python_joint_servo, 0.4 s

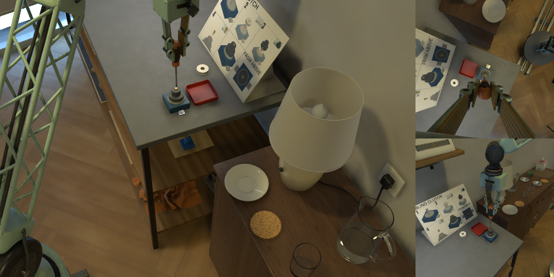R joints -42 36 88 2 55 -64, 650 561 260, 0 3 -100, -97 -26 0, 31. Torso joints 146. Camera 251 -539 1266, 27 56 -78, 92 -39 4
arm.servo_j([-0.727, 0.625, 1.543, 0.028, 0.958, -1.118])
arm.gripper.move(0.031)
torso.move(0.146)

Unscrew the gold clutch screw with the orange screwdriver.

arm.servo_j([-0.734, 0.618, 1.558, 0.011, 0.939, -0.450])
arm.gripper.move(0.000)
